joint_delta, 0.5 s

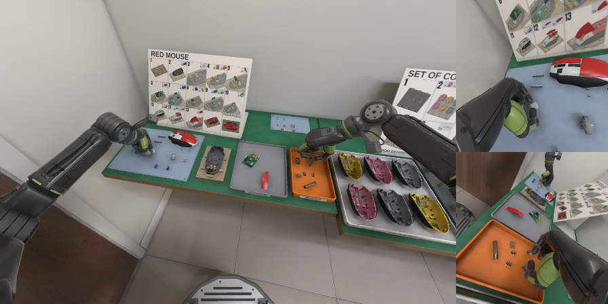R joints 61 58 -60 85 104 -71 -56, 497 -284 44, 0 -1 -100, 28 96 -1, 6, tips 17 32 107, 18 62 108, 6 44 74, -10 40 66, -22 39 60. L joints 47 46 -45 89 43 -73 53, 575 296 -1, -5 -19 -98, -94 -33 11, 4, tips 17 -33 106, 18 -61 108, 6 -43 75, -10 -40 66, -21 -39 59. Torso joints 380. Base. Head 0 48. Camera 102 0 522, 67 0 -74, 0 -100 0

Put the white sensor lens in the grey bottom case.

R500500500500500500500499t500500500i500499500m500500500r500500500l500500500 L499500500500499501501496t500495500i500505500m500500500r500500500l500500500 B500500500 E499500
